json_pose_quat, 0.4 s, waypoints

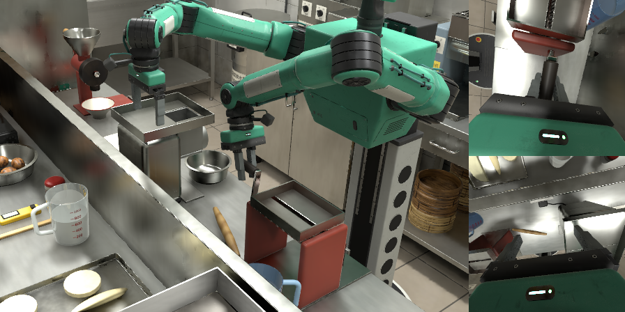R 671 -168 363, 0 0 -100, 0 -100 0, 110. L 502 39 223, 9 35 -93, 100 0 9, 25. Camera 1297 1030 967, -53 -70 -48, -81 59 3
{"right": {"position": [0.671, -0.168, 0.363], "rotation": [0.000, 1.000, 0.000, -0.001], "gripper": 0.110}, "left": {"position": [0.502, 0.039, 0.223], "rotation": [0.093, -0.690, -0.701, -0.157], "gripper": 0.025}}

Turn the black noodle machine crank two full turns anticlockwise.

{"right": {"position": [0.674, -0.169, 0.362]}, "left": {"position": [0.505, 0.040, 0.215], "rotation": [0.096, -0.690, -0.701, -0.156], "gripper": 0.060}}
